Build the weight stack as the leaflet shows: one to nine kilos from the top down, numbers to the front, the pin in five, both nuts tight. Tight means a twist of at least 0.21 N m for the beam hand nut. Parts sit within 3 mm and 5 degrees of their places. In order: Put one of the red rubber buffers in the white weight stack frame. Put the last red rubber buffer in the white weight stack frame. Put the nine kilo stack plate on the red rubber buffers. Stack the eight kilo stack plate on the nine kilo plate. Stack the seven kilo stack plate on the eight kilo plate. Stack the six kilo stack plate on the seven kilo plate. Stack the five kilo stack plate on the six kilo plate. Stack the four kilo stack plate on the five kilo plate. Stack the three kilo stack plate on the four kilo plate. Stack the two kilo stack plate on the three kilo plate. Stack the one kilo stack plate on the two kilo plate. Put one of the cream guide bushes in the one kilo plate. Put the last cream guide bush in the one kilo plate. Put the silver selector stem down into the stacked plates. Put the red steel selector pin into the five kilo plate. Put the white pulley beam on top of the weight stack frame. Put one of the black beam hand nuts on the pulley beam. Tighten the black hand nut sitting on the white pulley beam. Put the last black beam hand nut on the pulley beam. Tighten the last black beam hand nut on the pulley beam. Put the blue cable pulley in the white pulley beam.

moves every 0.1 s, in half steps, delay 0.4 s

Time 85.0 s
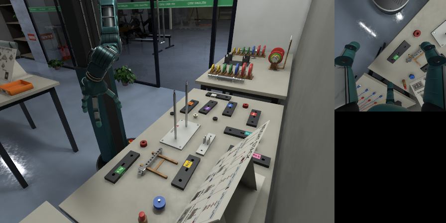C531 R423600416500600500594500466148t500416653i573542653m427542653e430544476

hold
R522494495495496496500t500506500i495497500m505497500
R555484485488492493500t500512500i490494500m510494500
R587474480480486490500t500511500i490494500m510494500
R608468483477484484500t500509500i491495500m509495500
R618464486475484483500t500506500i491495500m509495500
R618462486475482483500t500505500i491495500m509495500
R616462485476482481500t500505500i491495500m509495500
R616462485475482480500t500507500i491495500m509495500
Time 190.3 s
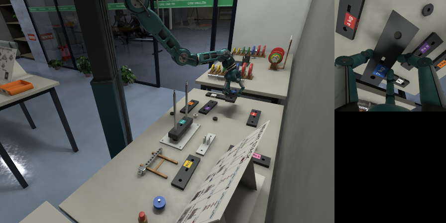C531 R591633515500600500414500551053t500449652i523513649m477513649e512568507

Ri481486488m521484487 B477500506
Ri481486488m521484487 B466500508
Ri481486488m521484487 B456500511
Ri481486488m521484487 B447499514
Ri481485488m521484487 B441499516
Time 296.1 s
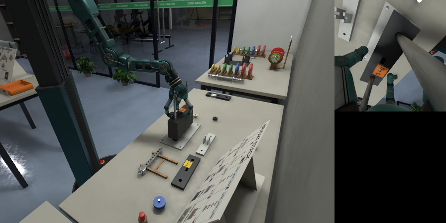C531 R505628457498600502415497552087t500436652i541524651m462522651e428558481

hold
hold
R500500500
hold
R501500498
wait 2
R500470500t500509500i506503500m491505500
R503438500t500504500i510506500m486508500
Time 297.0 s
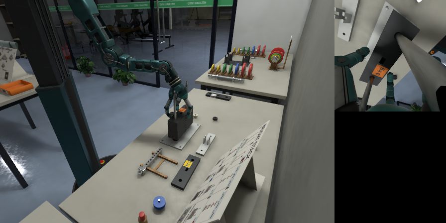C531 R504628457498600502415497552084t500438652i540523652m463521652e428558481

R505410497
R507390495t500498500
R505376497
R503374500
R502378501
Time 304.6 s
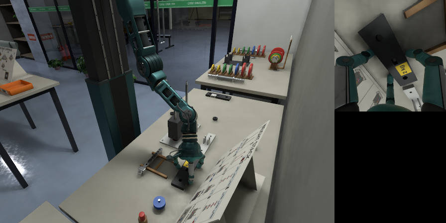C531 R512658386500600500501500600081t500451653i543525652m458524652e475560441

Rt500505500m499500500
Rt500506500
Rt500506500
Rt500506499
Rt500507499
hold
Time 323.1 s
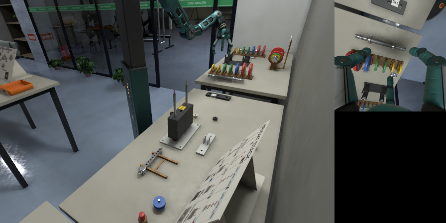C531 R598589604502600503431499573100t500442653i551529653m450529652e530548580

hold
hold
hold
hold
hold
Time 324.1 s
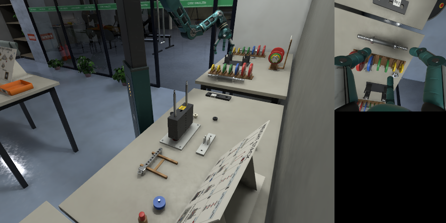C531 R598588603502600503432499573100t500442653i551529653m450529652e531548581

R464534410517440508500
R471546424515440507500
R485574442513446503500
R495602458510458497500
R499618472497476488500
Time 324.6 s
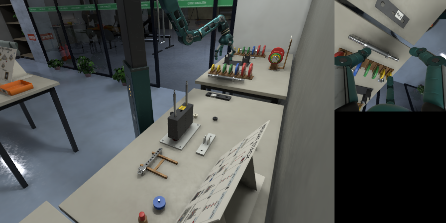C531 R593595588491599509411488545100t500442653i551529653m450529652e524556568

R500620480485492480500
R492610471482500478500
R484596462485502480500
R488578467490502487500
R494558482493502492500
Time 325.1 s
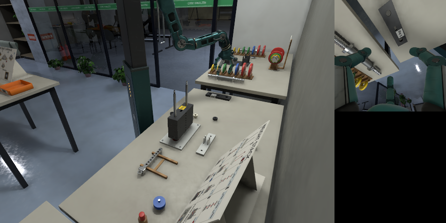C531 R589618573487598512401486503100t500442653i551529653m450529652e514561557

R499530492
R498510499
hold
hold
R501524496t500503500i498499500m503498500
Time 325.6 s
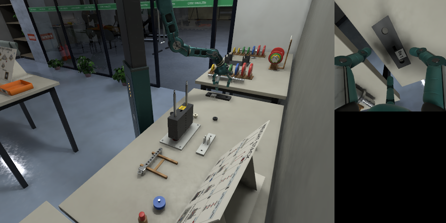C531 R587641565500600501400500504100t500442653i551529653m450529652e508562557

R501552493499500502500t500505500i496498500m505497500
R501558493t500505500
R502550497t500504500i496498500m504498500
R500538500t500504500i496498500
R497528500t500505499i492495499m508495499
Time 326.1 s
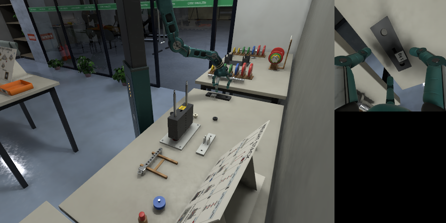C531 R587645564500600500400500504099t500442653i551529653m450529652e509562557

R498516499t500501500i499499500m501499500
Ri499500500
R500500500
Ri501501500
Rt500503500i498499500m502499500
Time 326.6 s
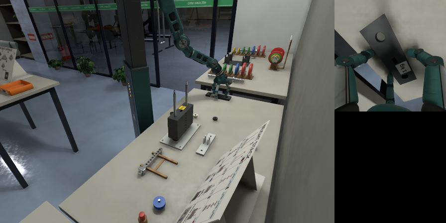C531 R587657564499600500400499505084t500450652i544525652m457525652e518559558

Rt500505500i496498500m504498500
Rt500505500
Rt500505500i496498500m504498500
Rt500505500i499500500m504498500
Rt500501500m504498500
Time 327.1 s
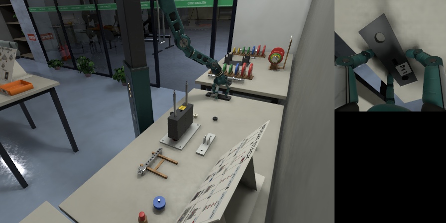C531 R587658563500600500400500504083t500450653i543525652m457525652e518559558

Rt500499500m504498500
Rm504498500
Rm504498500
Rm504498500
hold
Rm504497500
hold
Rt500506499i493496499m507496499
Rt500518495i477487494m522487493
Rt500529491i464479486m535480484
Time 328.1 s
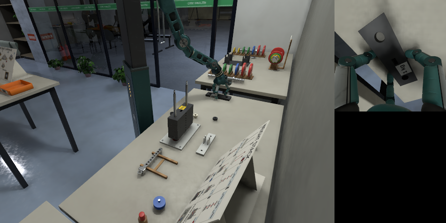C531 R587658564500600500400500505074t500455653i541524652m462522653e518559558

Rt500529489i459476481m538478480
Ri459476482m532481483
Rt500519492m527484485
hold
R498500499500500500500t500515494
hold
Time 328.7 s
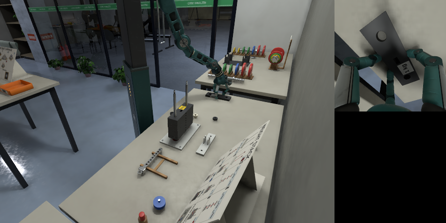C531 R587658564499600500400499505056t500471649i544525652m475514649e518559558

R500500500497500500500
hold
R500502500
R498502499499500502500
hold
hold
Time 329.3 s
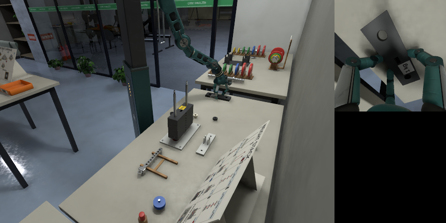C531 R587658564499600498400499505054t500473648i545526652m477513649e519559558

R500502500
R500502500497500500500
hold
hold
hold
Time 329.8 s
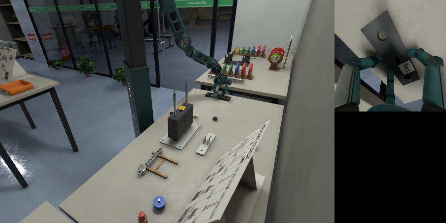C531 R587658564498600498400498505053t500474648i545526652m478513649e520559558

R500484497504500498500
R500466497505500497500
R503444500504500495500
R503432500i454473480m522487487
R500430500
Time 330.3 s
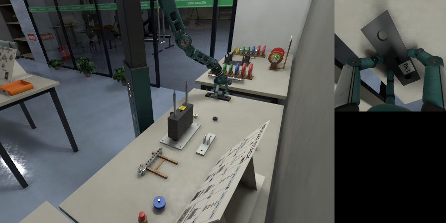C531 R587658564498600497400498505052t500475648i545526653m478513649e520558559

R502442501
R503466502
hold
hold
R501494498
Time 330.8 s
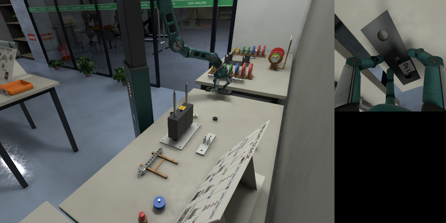C531 R587644563500600500400500505051t500475648i546526653m479512649e509562557

R501490493
R505478468499510502500
R507464437499522502500
R498450412499530502500
R478444399499536504500
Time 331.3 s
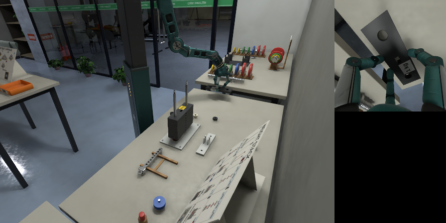C531 R587642563500600500400500505051t500475648i546526653m479512649e507562556

R461440398499538504500
R449436404498538503500
R443434407498538503500
R442436409498538503500
R442438409499538502500
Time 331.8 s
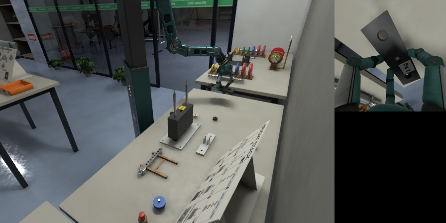C531 R585632543498600501404498530051t500475648i546526653m479512649e505563553

R443436407499538502500
R443436407499536502500
R443436407497534500500
R440438407496534502500
R439438409498534503500
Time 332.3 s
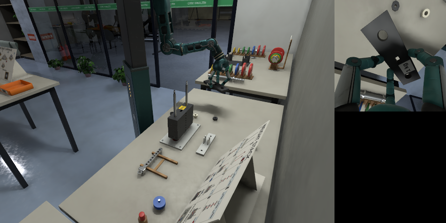C531 R570616517498600502421497561051t500475648i546526653m479512649e496564551

R439438409499534504500
R439438409499532504500
R439438409499532504500
R436438409499534504500
R436438409499534502500
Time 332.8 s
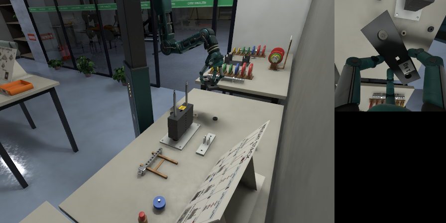C531 R554600492499600502445497583051t500475648i546526653m479512649e497564548

R436438409499536502500
R436440409498538499500
R437446412497536498500
R442460421495534496500
R451478433495528496500
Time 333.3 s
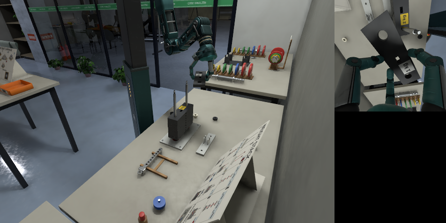C531 R537585468499600503474497596051t500475648i546526653m479512649e503561533

R468504462498518499500
R489524489
R500518503
R502502504
hold
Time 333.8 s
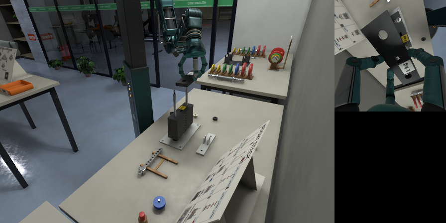C531 R522577446504600501504499600051t500475648i546526653m479512649e503555517

R499494502499500502500
hold
R496494505
R478494518
R458494531500498503500
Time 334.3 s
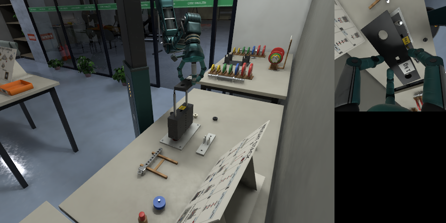C531 R522581445504600501506499600051t500475648i546526653m479512649e502555517

R458494531
R468494521
R483502512
R493514505
R499526502
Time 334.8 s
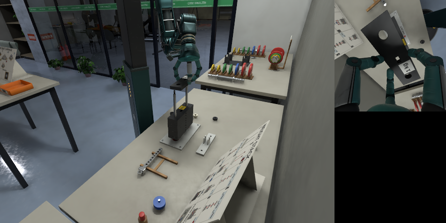C531 R516581449503600500505500600051t500475648i546526653m479512649e499557521

R499532502
R498520503
hold
hold
hold
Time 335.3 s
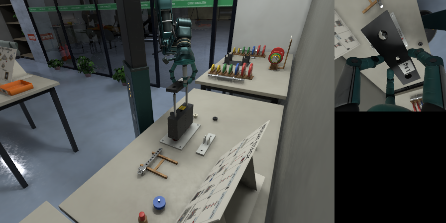C531 R513586451503600500505500600051t500475648i546526653m479512649e497559525

hold
hold
R502498501
R503506500502502501500
R502518501
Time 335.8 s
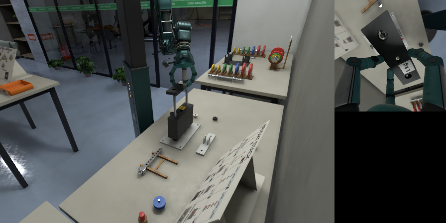C531 R513588452503600500505500600051t500475648i546526653m479512649e496560527

R499530502500500500500
R499558502
R499584502
R500588503
R500580503
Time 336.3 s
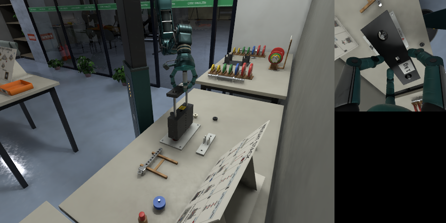C531 R513592451503600500506499600051t500475648i546526653m479512649e496560527

R499558502
R499536502
R499514502
hold
hold
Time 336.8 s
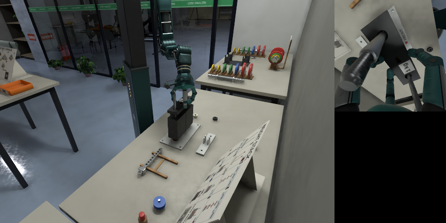C531 R513615451503600501505499600051t500475648i546526653m479512649e495561532

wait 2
R497498500
R497500500
R499502502
R500502500
hold
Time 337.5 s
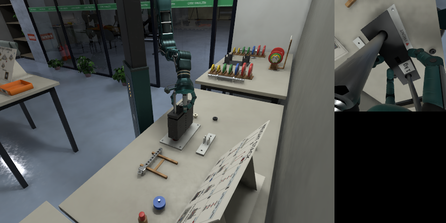C531 R513619452503600500506500600051t500475648i546526653m479512649e495562533

hold
R500506500t500511494i454474481m521488487
Rt500501499i465480489m510494495
Rt500480504i488493499m486508503
Rt500465505i506503500m469518504
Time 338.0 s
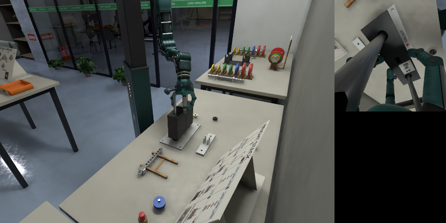C531 R513620451503600500506500600051t500475648i546526653m479512649e495561533

R502502501t500464503i509505500m466520503
R502502501i512507500m474515500
Rt500493499i507504499m490506499
Rt500501500i502501500m499501500
Rt500502500
